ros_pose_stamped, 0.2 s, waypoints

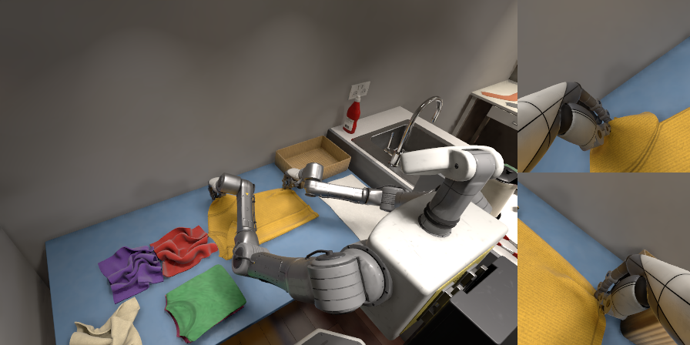R 730 -171 31, 9 0 -100, 100 -1 9, 0, tips 21 61 127, 27 64 136, 6 50 131, -11 55 131. L 816 167 59, 9 1 -100, -100 0 -9, 0, tips 20 -54 129, 26 -63 136, 6 -58 134, -11 -56 131. Base. Camera -95 582 1081, 62 -43 -66, -53 -85 5
right_pose: {position: {x: 0.7301, y: -0.1707, z: 0.0311}, orientation: {x: 0.708, y: 0.704, z: 0.032, w: 0.031}}
right_gripper: {position: 0.0000}
right_thumb: {thumb_x: 0.0208, thumb_y: 0.0606, thumb_z: 0.1275}
right_index: {index_x: 0.0269, index_y: 0.0642, index_z: 0.1362}
right_middle: {middle_x: 0.0062, middle_y: 0.0496, middle_z: 0.1305}
right_ring: {ring_x: -0.0114, ring_y: 0.0547, ring_z: 0.1313}
left_pose: {position: {x: 0.8160, y: 0.1666, z: 0.0585}, orientation: {x: -0.708, y: 0.705, z: -0.029, w: 0.033}}
left_gripper: {position: 0.0000}
left_thumb: {thumb_x: 0.0196, thumb_y: -0.0543, thumb_z: 0.1291}
left_index: {index_x: 0.0263, index_y: -0.0635, index_z: 0.1358}
left_middle: {middle_x: 0.0065, middle_y: -0.0583, middle_z: 0.1343}
left_ring: {ring_x: -0.0109, ring_y: -0.0555, ring_z: 0.1313}
base: {forward: 0.0000, left: 0.0000, turn_left: 0.000}

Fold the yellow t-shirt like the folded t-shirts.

right_pose: {position: {x: 0.7305, y: -0.1703, z: 0.0309}, orientation: {x: 0.708, y: 0.705, z: 0.032, w: 0.032}}
right_gripper: {position: 0.0006}
right_thumb: {thumb_x: 0.0227, thumb_y: 0.0819, thumb_z: 0.1131}
right_index: {index_x: 0.0203, index_y: 0.0359, index_z: 0.1230}
right_middle: {middle_x: 0.0060, middle_y: 0.0477, middle_z: 0.1295}
right_ring: {ring_x: -0.0114, ring_y: 0.0546, ring_z: 0.1313}
left_pose: {position: {x: 0.8172, y: 0.1663, z: 0.0583}, orientation: {x: -0.708, y: 0.705, z: -0.028, w: 0.032}}
left_thumb: {thumb_x: 0.0226, thumb_y: -0.0814, thumb_z: 0.1120}
left_index: {index_x: 0.0209, index_y: -0.0373, index_z: 0.1236}
left_middle: {middle_x: 0.0060, middle_y: -0.0473, middle_z: 0.1291}
left_ring: {ring_x: -0.0110, ring_y: -0.0560, ring_z: 0.1313}
base: {forward: -0.0001, left: 0.0000, turn_left: 0.000}
